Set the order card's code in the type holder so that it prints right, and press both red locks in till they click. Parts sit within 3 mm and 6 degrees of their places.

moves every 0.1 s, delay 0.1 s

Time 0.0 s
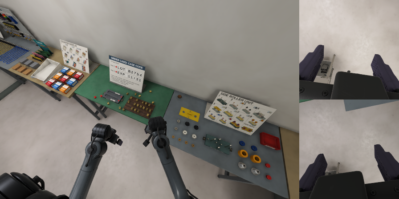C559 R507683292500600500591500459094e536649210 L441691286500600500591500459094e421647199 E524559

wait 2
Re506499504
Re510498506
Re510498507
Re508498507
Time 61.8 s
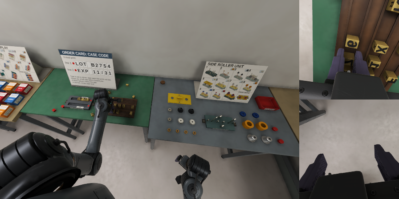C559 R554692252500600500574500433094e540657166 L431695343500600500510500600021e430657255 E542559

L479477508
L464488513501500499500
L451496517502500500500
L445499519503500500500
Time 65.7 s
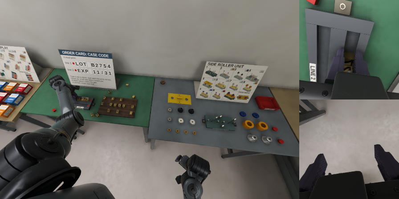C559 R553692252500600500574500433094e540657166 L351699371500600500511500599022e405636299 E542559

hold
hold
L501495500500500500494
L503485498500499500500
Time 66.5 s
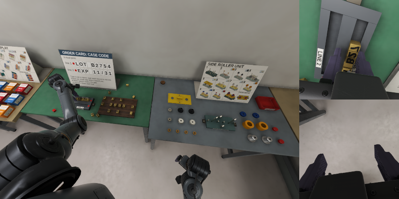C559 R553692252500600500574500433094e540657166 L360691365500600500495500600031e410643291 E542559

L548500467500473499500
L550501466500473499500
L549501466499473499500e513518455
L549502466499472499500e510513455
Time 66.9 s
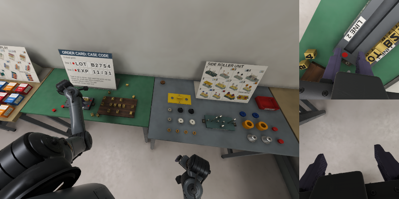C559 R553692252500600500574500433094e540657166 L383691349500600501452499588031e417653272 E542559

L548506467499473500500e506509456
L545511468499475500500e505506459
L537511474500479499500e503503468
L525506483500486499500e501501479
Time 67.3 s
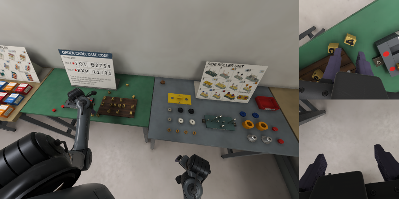C559 R554692252500600500574500433094e540657166 L400694338500600501427500568031e419655254 E542559

L513501491499492500500
hold
hold
L500501500500500499500
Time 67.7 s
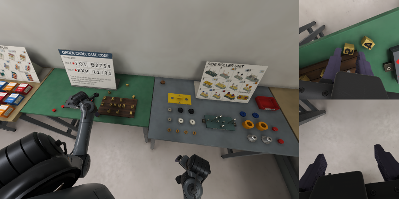C559 R553692252500600500574500433094e540657166 L403695335500600500422500563031e419655252 E542559

hold
hold
L500504500
L501510500500499500500
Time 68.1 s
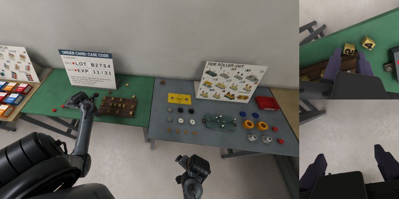C559 R553692252500600500574500433094e540657166 L403696335501600500422500563031e420656252 E542559

L501513500
L500513500
L500509500
L500505500500499500469
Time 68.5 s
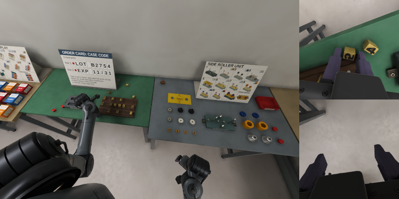C559 R553692252500600500574500433094e540657166 L403701335501600500421501562031e423656252 E542559

hold
hold
L500500500
hold
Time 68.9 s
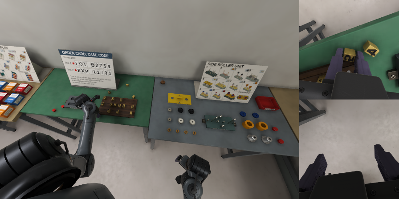C559 R553692252500600500574500433094e540657166 L403701335501600500421500561021e423656252 E542559

hold
L500499500
L499492501500501500500
L496483503500503501500
L485474509501508501500
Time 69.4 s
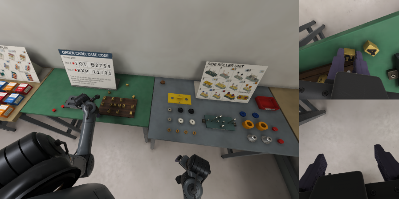C559 R554692252500600500574500433094e540657166 L403699336500600500422500562021e421656252 E542559

L473469517502514500500
L461477526503520500500
L452490532503525501500
L449497534503527502500
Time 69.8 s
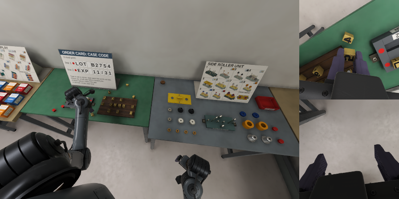C559 R553692252500600500574500433094e540657166 L389689344500600503439498579021e418654265 E542559

L448500534504528502500
L448506534504528502500
L448510534504528502500
L450507533504527503500
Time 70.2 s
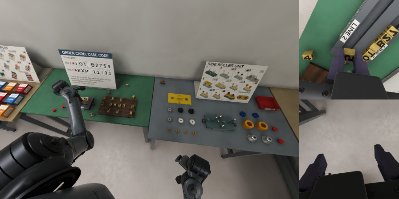C559 R554692252500600500574500433094e540657166 L367690359501600508477493597021e416648285 E542559

L455503530503524502500
L467501522503518502500
L479500514502511501500
L491501505501505501500
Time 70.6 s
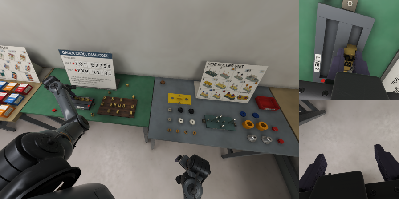C559 R553692252500600500574500433094e540657166 L350691370502599512508488599021e408639296 E542559

L497500502
hold
hold
L497506500
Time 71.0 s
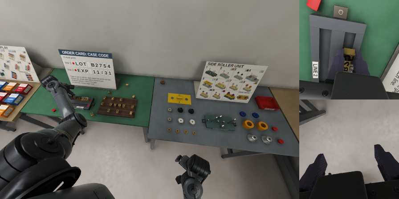C559 R553692252500600500574500433094e540657166 L348691371501599512511487599021e408638297 E542559

L495512501
L497511501
L499506500
L500504499
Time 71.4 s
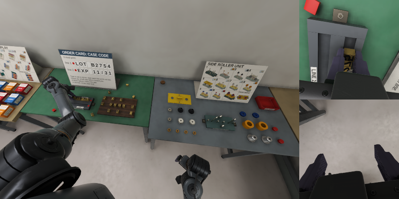C559 R553692252500600500574500433094e540657166 L347695371502599512511488599021e407638298 E542559

L500502498499500500500
L501502499496500500500
L500503501493500501500
L500504501492500501500
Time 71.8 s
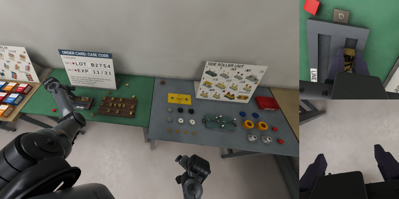C559 R553692252500600500574500433094e540657166 L347697371501600508511492599021e405636299 E542559

L501504501493500501500
L501503501
L500502500499500500500
hold
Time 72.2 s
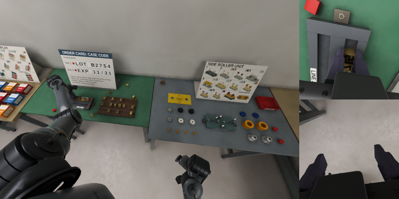C559 R554692252500600500574500433094e540657166 L347698371500600500511500599021e403633301 E542559

hold
L501502500500500500516
R500500500
hold
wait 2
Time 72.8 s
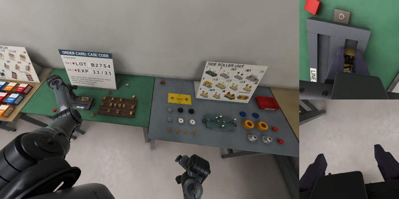C559 R553692252500600500574500433094e540657166 L348698371500600500511500599028e403633301 E542559

L500500500
L500497500
L502489498500499500500
L508481494500497500500
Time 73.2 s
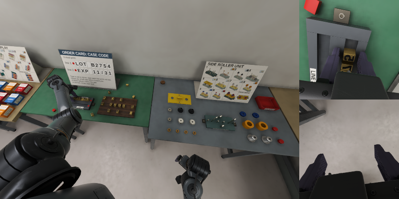C559 R553692252500600500574500433094e540657166 L348698371500600500511500599037e403634300 E542559

L520483486500493500500
L533490476500488500500
L544497467500483500500
L551500463499481500500
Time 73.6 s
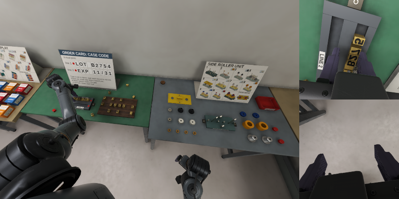C559 R554692252500600500574500433094e540657166 L361691362500600501494499600037e411645287 E542559

L553501462499480499500
L552502463500480499500
L550509464500480499500e518516452
L547515466499482499500e517511456
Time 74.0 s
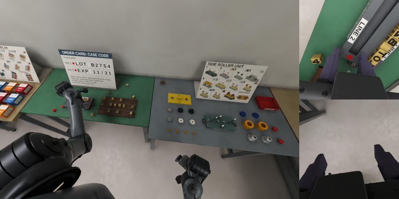C559 R553692252500600500574500433094e540657166 L381692348500600501469499595037e419654266 E542559

L536511474499487499500
L522504485499492500500
L509500494500496500500
hold
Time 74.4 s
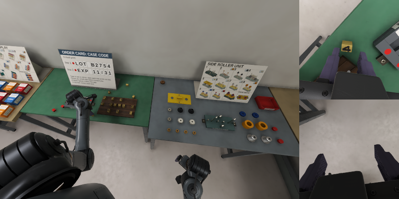C559 R553692252500600500574500433094e540657166 L394695338500600500453500588037e422656256 E542559

hold
hold
L500505500499497500500
L500511500499496500500
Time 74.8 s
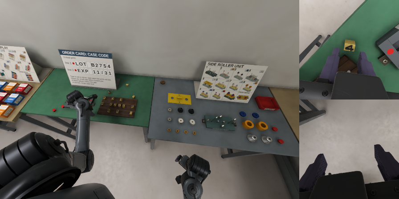C559 R553692252500600500574500433094e540657166 L394695338500600500452500588037e422656256 E542559

L500513500500497500500
L501513500
L500510500500499500500
L500505500500499500463
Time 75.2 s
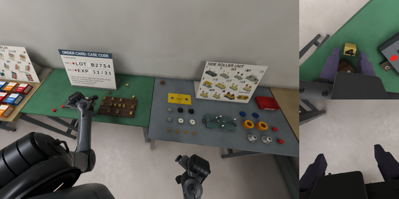C559 R553692252500600500574500433094e540657166 L395701338500600500448500585037e424656256 E542559

L500502500
hold
hold
hold
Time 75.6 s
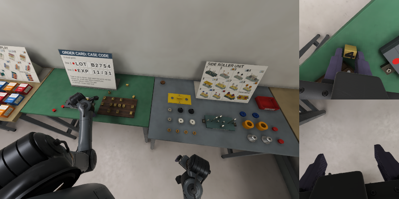C559 R553692252500600500574500433094e540657166 L395702338500600500447500585021e425656256 E542559

hold
L500498500
L499490500500499500500
L496480502500496500500
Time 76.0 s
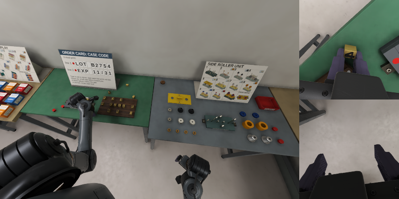C559 R554692252500600500574500433094e540657166 L395700338500600500447500585021e424656256 E542559

L488471508500485499500
L480469513500474498500
L472479518501464497500
L467492521501457497500
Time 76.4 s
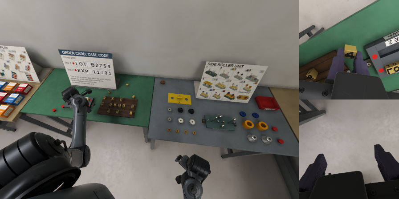C559 R553692252500600500574500433094e540657166 L386689343503600501420502560021e415654264 E542559

L466498522500454498500
L465499523500454498500
L465500523501454498500
L465500522501453497500
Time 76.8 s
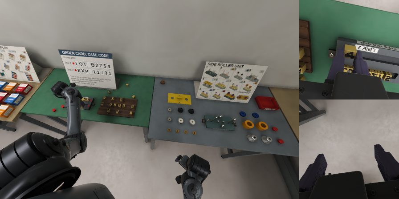C559 R553692252500600500574500433094e540657166 L371689353505600504400506494021e410648279 E542559

L465500522501453498500
L464500523501454498500
L464503523500454498500
L464506522500454498500
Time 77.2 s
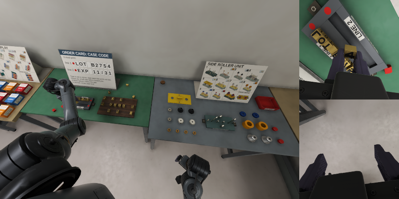C559 R553692252500600500574500433094e540657166 L355690363505599509429510431021e407638297 E542559

L465506521500455498500e497461544
L468505520500459498500
L476503515501469499500
L485500511501481500500e490474515
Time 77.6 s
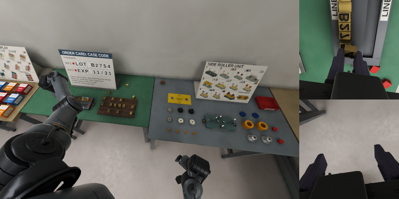C559 R553693252500600500574500433094e540657166 L342692371503599512481512403021e403621313 E542559

L494501505500491500500e494484509
L498500502
hold
hold
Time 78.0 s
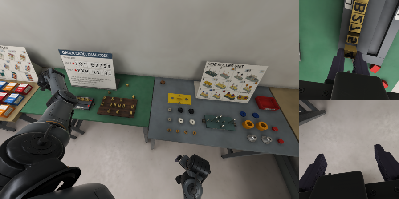C559 R553692252500600500574500433094e540657166 L341692372502599512489512401021e402617315 E542559

hold
hold
L499505500
L499510500
L500510500e498496501
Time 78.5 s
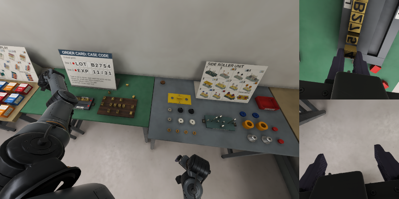C559 R553692252500600500574500433094e540657166 L340694372502599512488512401021e401616315 E542559

L500507500e499496502
L500503499e500498501
L500501498
L500502500496500501500
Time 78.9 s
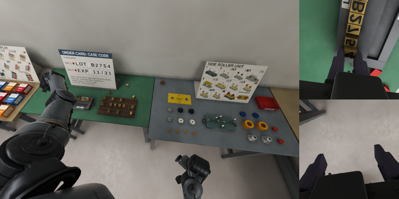C559 R553692252500600500574500433094e540657166 L340696371502599512488512401021e401616315 E542559

L501504501492500501500
L505505500492500501500
L507504500494500501500
L507504499496500500500e500497502
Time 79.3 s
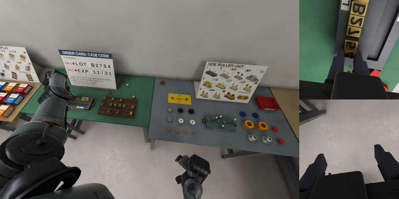C559 R553693252500600500574500433094e540657166 L342698372500600501488501401021e397609317 E542559

L503503499
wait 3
L500500500500500500516
hold
hold
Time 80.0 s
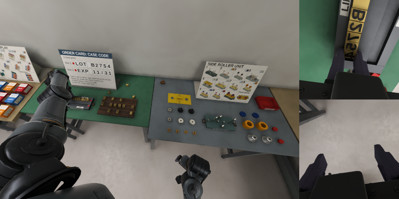C559 R553692252500600500574500433094e540657166 L343699372501600500489500401021e397609317 E542559

hold
hold
hold
L502494501500504500492
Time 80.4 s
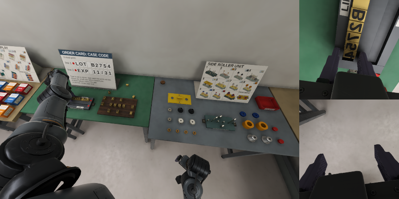C559 R553692252500600500574500433094e540657166 L343699372501600500489500401037e397609317 E542559

L507483502500510500500
L517481504500519500500
L528488507500531500500
L535496508500540500500e527524498
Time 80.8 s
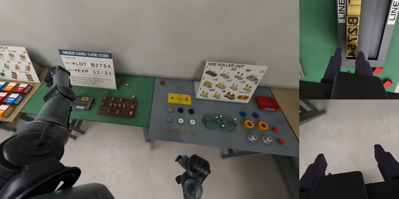C559 R553692252500600500574500433094e540657166 L350692374500600501461501408029e404613319 E542559

L538500508500545500500
L538501508499546500500
L537501509500546500500
L537500510500545500500e516522488
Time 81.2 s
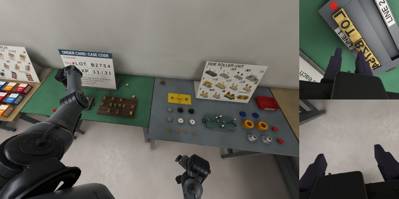C559 R553692252500600500574500433094e540657166 L366692378500600500411500454029e414623316 E542559

L538501509500545500500e513522485
L538501508500546500500
L537500509500545500500
L538500510500545499500
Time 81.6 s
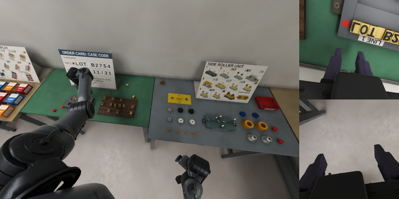C559 R553693252500600500574500433094e540657166 L383692382499600500402499521029e420632310 E542559

L538500509500545499500
L537502509500545499500
L537507509500545500500
L537508510501544500500
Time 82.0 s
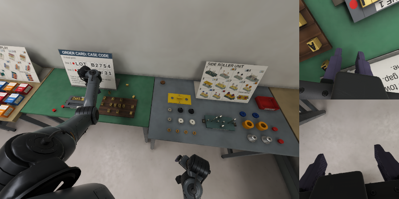C559 R553693252500600500574500433094e540657166 L399694386500600499439500579029e425637306 E542559

L536506509501543499500
L529503507500536499500
L519501505500524500500
L511500503501513500500
